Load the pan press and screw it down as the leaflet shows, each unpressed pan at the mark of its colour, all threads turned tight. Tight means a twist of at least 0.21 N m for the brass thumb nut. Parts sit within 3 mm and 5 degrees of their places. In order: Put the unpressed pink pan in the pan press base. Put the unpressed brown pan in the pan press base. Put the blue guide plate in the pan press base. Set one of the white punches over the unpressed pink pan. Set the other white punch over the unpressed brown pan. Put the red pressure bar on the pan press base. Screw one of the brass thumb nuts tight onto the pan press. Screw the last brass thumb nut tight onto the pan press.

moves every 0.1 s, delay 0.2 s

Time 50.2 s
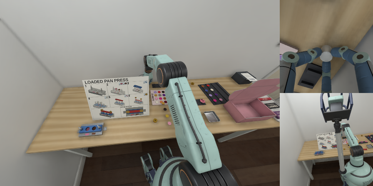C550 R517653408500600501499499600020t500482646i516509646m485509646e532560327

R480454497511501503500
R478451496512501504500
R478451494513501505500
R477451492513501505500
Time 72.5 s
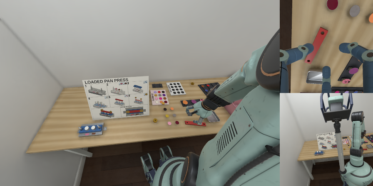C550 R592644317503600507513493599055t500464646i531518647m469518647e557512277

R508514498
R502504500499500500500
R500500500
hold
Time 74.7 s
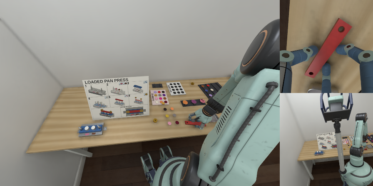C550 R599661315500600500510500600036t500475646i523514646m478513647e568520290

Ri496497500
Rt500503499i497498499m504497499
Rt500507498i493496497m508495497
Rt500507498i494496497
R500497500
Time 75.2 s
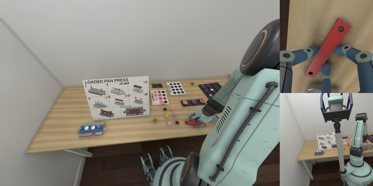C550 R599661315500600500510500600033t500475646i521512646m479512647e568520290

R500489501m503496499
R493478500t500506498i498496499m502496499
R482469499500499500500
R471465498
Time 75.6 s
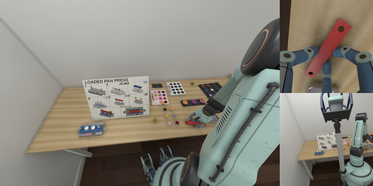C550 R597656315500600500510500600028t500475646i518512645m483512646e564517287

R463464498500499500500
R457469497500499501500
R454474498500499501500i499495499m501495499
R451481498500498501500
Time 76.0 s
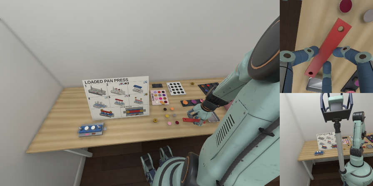C550 R585643314501600500508499600028t500475646i518512645m483512646e551509271

R448488498
R447495498500498501500
R446500498
R446504498499498501500
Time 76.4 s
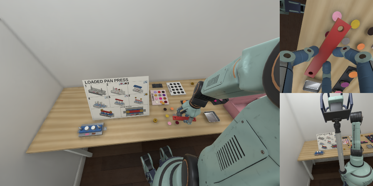C550 R564636314501600501506499600028t500475647i518511645m482511646e544507259

R447506498i500496500m500495499
R445506498500498502500
R446505497500498502500
R446504497500498502500
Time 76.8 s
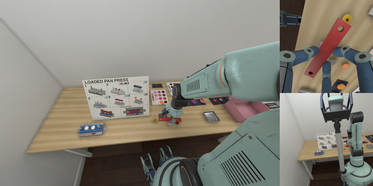C550 R538637313501600500503500600029t500475647i518511646m482511646e545507258

R446503497500498501500
R446501497499498501500
R445499497499498502500
R444499496500498502500
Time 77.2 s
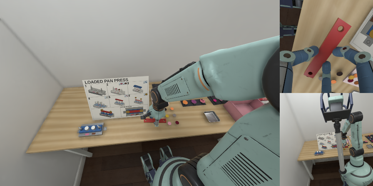C550 R518639312501600501500499600029t500475647i518511646m482511646e542508264

R445499496500498501500
R445500496500498501500
R446501497499498501500
R446501496499498501500
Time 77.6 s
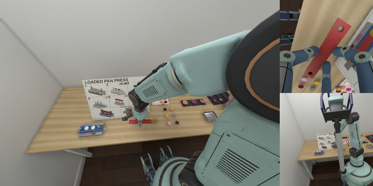C550 R494638310501600501498499600029t500475647i518511646m482511646e534511270

R446502496500498501500
R446503496500498501500
R446503497
R445502497500498501500
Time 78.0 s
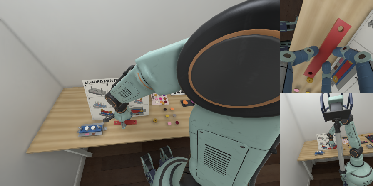C550 R471639309501600500495500600029t500475647i518511646m482511646e521516275

R447501496500498501500
R447500496
R447499496499499501500
R446500496499498501500
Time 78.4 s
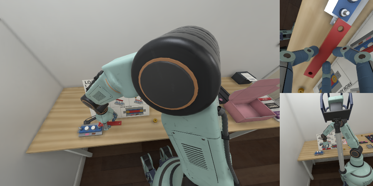C550 R448639307501600500492500600029t500475647i518511646m482511646e507523278

R447501497500498501500
R455504497
R468507498
R481507498t500507497i500495498m499496499
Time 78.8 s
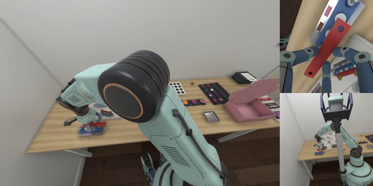C550 R425640306501600500490500600029t500475647i518511646m482511646e493533279

R493503500
R499500500
hold
hold
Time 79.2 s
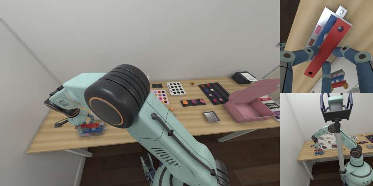C550 R417642305500600500490500600029t500475646i518511645m482511645e489537279

hold
R500502501499499500500
R500505502498499499500
R500507502
R500507501
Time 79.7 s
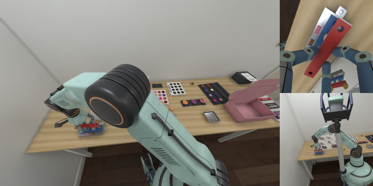C550 R417643306501600498489502599029t500475646i518511645m482511645e489538280

R500509500
R500512499
R500512499
R500510500
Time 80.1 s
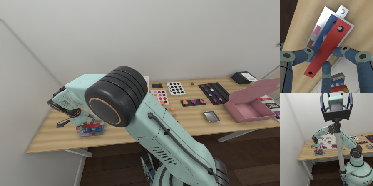C550 R417646306501600498489502599029t500475646i518511645m482511645e487540281

hold
R500501500
hold
hold
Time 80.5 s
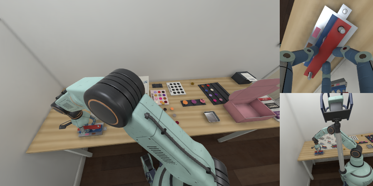C550 R418650306501600498489502599029t500475646i518511645m482511645e487541281

hold
Rt500504499i500498500m500498500
Rt500501500i499500500m501500500
Rt500498500i502501500m498501500
Rt500496500i504502500m496502500
Rt500495500i505502500m495502500
hold
Ri504502501m496502501
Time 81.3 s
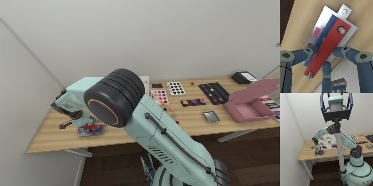C550 R418650306501600498489502599034t500472647i520513645m480512646e487541281

Ri504501501m496502501
Ri503501501
Ri502501501
hold
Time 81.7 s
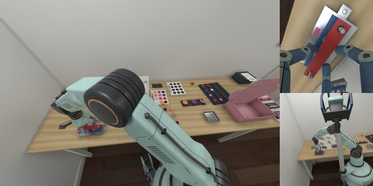C550 R418650306501600498489502599043t500469647i525514646m475515646e487541281

Ri501501500m499500500
hold
R501496500
R501488500
R510482501501498502500
R526480503503495506500
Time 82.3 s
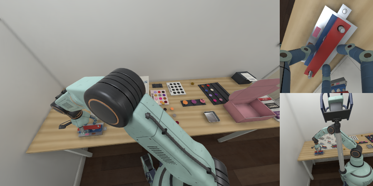C550 R418647306501600498489502599045t500469647i526516646m474515647e488540281

R539483504505491509500
R546487505507489510500
R547493505509488510500
R546496505510488509500
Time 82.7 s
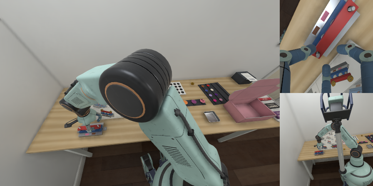C550 R434640308486599506476491597045t500469647i527516646m474515647e503525278

R545498505510487507500
R544500505511487505500
R545501505511486503500
R546501505510485500500
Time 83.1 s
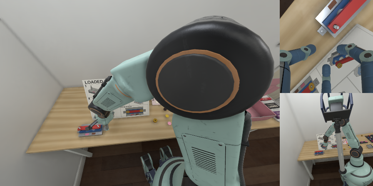C550 R454639310473595518459472587045t500469647i527516646m474515647e521515273

R547501506508485496500
R547501506507485493500
R547500507506485491500
R547498507506485491500
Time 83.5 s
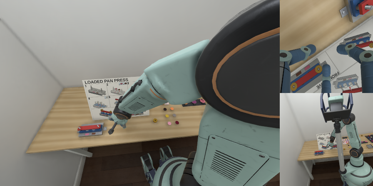C550 R472639312473594522441466573045t500469647i526516646m474515647e532511269

R548497507505484491500
R548496507503485490500
R547497507501486488500
R545499507498486487500
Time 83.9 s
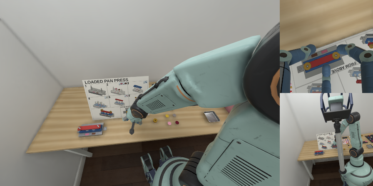C550 R493638315480595524422470555045t500469647i526516646m474515647e541508263

R543503508494487488500
R543508508492487489500
R541515508491488490500
R540524507490488491500
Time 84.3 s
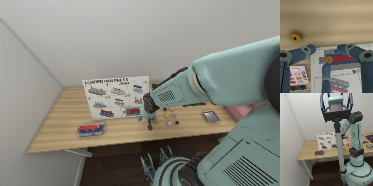C550 R514641318493599512407489536045t500469647i526516646m474515647e542508263

R532527506491491494500
R522526505494494496500
R512519502497497498500
hold
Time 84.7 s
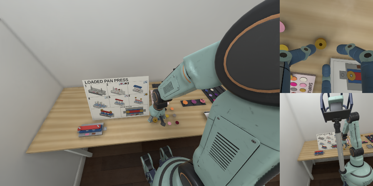C550 R526650319499600501403499526045t500469647i526516646m474515647e539512276

hold
hold
R500500501
hold
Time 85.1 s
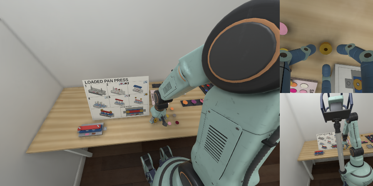C550 R527652319499600500403499525045t500469647i526516646m474515647e539513279

hold
hold
R500509500500500499500t500503499i497498499m503498499
R501518500t500509497i489494496m511494496
R501520500t500504499i495497499m505497499
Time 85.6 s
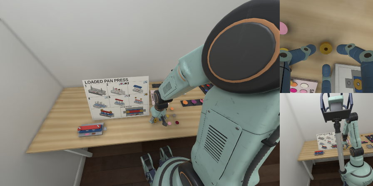C550 R527654319500600500403500525045t500469647i526515646m474515646e538514280

R500515500t500510497i489493496m512493496
R500508499t500496502i505503503m495503503
Ri506503502m494504502
Rt500493502i508505503m491505503
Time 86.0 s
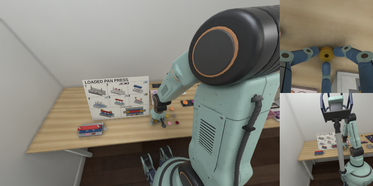C550 R528660319500600500403500525026t500477644i518510644m482510644e536517287

Ri504502501m496503501
Rt500499500
hold
hold
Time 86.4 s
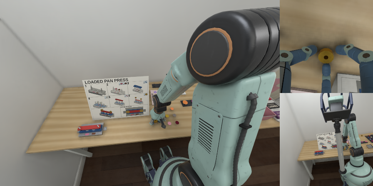C550 R528660319500600500403500525042t500471646i525514647m475515647e536517287

Rt500512500i490494500m510494500
Rt500503499i496498498m504497498
Rt500503500i496498500m504497500
Rt500505500i495497500m505497500
Rt500504501i497498501m503498501
Rt500505500i496498500m504497500
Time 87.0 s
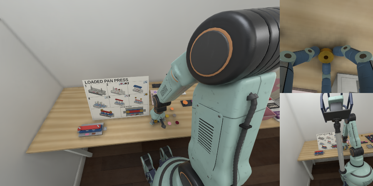C550 R528660319500600500403500525030t500477646i520511646m480511647e536517287

Rt500502499i498499499m503498499
Rt500505497i493496496m507496496
Rt500508496i489494494m511494494
Rt500509496i489493494m511493494
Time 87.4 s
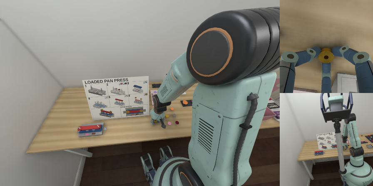C550 R528660319500600500403500525025t500479647i518510647m482510647e536517287

R499495500
R499487500i491494496m510494495
R492476499503496501500
R481467498506488502500
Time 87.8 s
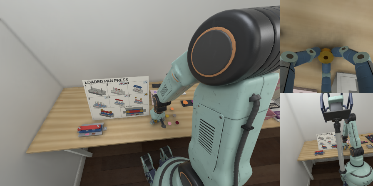C550 R527658319500600500403500525023t500479646i517510646m483510646e537516284

R470464497509480503500
R462466496512474504500
R455472495514469504500
R450480493514466504500
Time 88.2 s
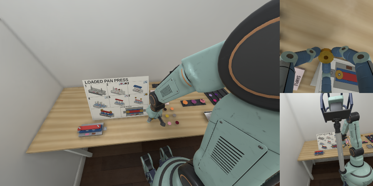C550 R513642318493599516401494491023t500479646i517510646m483510646e541509267

R449490493512466503500
R446497493510464501500
R446502492509462498500
R448505492508462496500
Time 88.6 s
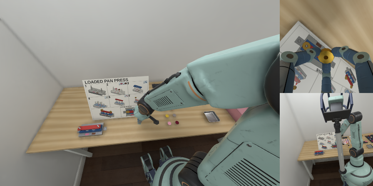C550 R493637316481595525415497447023t500479646i517510646m483510646e541508263

R449504492507463496500
R449502492508463496500
R450501491509463496500
R450501491510462496500
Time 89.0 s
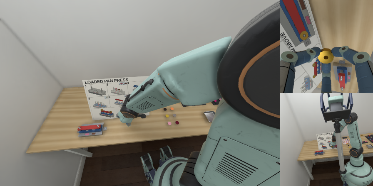C550 R471638313474594523457510411023t500479646i517510646m483510646e532511269

R449500492509462495500
R449501492508463493500
R448501492505464490500
R446501492502464487500
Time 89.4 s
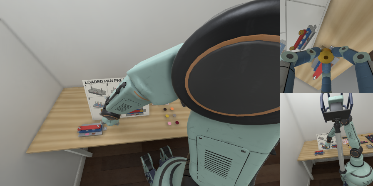C550 R446639309471594519519525405023t500480646i517510646m483510646e520515273

R445501493500465485500i491493495m509493495
R444501493499466484500
R443501492498468485500
R443501492496470487500
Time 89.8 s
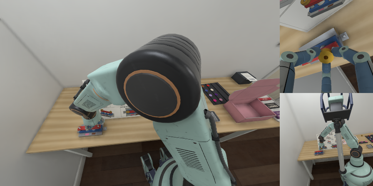C550 R422639305487599507568513428023t500479646i517510646m483509646e501526277

R453503493496477490500
R467507495498486494500
R480507498499493498500
R491503500
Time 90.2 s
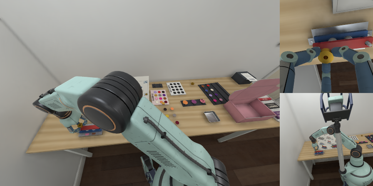C550 R406641302500600500587500450023t500479646i517509646m483509646e482544278

hold
hold
hold
R500500500
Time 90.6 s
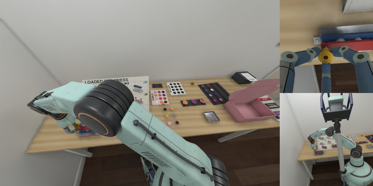C550 R403642302500600499587500452023t500479646i517509646m483509646e480546278

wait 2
R501501500
R501504500
R500505500
R500505500
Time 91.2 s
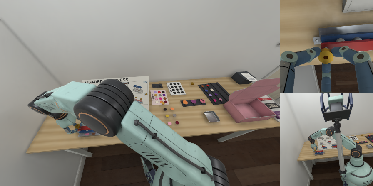C550 R404643302500600499587500452023t500479646i517509646m483509646e480546278

R500506500
R500506500
R500504500t500509496i492493496
hold
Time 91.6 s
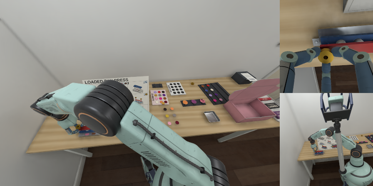C550 R404646302500600499587500451023t500479646i517509646m483509646e480547278

hold
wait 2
R500500500500522500500t500511495i490492495m511492494
R499500500500544500500
R499500500500551500500i489492494m511491494
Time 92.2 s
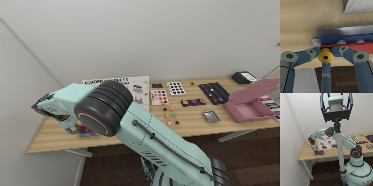C550 R404646302500600500580500441023t500479646i517509646m483510646e480547278

R499500500500551500500t500511495
R499500500499552500500
R499500500499552500500
R499500500499552500500
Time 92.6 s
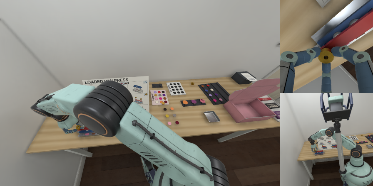C550 R403646302500600500526500403023t500480646i517509646m484510646e480547278

R499500500500553500500
R500500501500553500500
R500500501499552500500
R500500501499552500500
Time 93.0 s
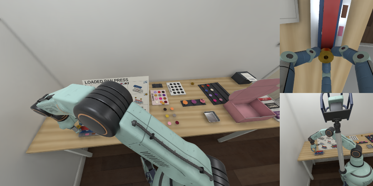C550 R403646302500600500442500419023t500479646i518509646m484510646e479548278

R500500501499553500500
R500500500499552500500i488493494m510490494
R500500500500553500500
R500500501500552500500
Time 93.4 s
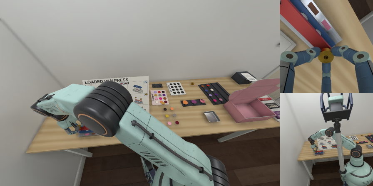C550 R403646303500600500404500473023t500479646i518509646m484509646e479548278

R500500501499552500500
R500500501499553500500
R500500500500551500500
R500500500500551500500
